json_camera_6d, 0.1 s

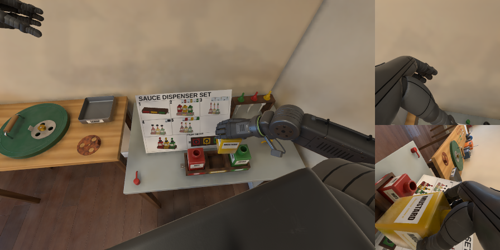R 152 38 576, 1 17 98, -100 1 0, 69, tips 14 1 105, 18 87 105, 4 79 106, -11 80 102, -24 82 89. L -308 -210 329, 73 4 68, 44 73 -52, 81, tips 13 10 103, 18 -89 104, 3 -89 105, -11 -90 102, -24 -88 86. Base. Head -20 56. Camera 767, 0 -56 -83
{"right": {"position": [0.152, 0.038, 0.576], "rotation": [0.013, 0.985, -0.173, -1.000, 0.014, 0.005], "gripper": 0.069, "thumb": [0.014, 0.001, 0.105], "index": [0.018, 0.087, 0.105], "middle": [0.004, 0.079, 0.106], "ring": [-0.011, 0.080, 0.102], "little": [-0.024, 0.082, 0.089]}, "left": {"position": [-0.308, -0.210, 0.329], "rotation": [0.518, -0.680, -0.520, 0.441, 0.732, -0.519], "gripper": 0.081, "thumb": [0.013, 0.010, 0.103], "index": [0.018, -0.089, 0.104], "middle": [0.003, -0.089, 0.105], "ring": [-0.011, -0.090, 0.102], "little": [-0.024, -0.088, 0.086]}, "base": [0.000, 0.000, 0.000], "head": [-0.349, 0.976]}

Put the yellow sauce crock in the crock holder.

{"right": {"position": [0.139, 0.076, 0.622], "rotation": [0.084, 0.982, -0.169, -0.996, 0.077, -0.048], "gripper": 0.054, "thumb": [0.015, 0.035, 0.101], "index": [0.018, 0.071, 0.109], "middle": [0.003, 0.073, 0.106], "ring": [-0.011, 0.077, 0.102], "little": [-0.024, 0.082, 0.089]}, "left": {"position": [-0.308, -0.210, 0.329], "rotation": [0.518, -0.679, -0.520, 0.440, 0.733, -0.518], "gripper": 0.081, "thumb": [0.013, 0.010, 0.103], "index": [0.018, -0.089, 0.104], "middle": [0.003, -0.089, 0.105], "ring": [-0.011, -0.090, 0.102], "little": [-0.024, -0.088, 0.086]}, "base": [0.000, 0.000, 0.000], "head": [-0.348, 0.976]}
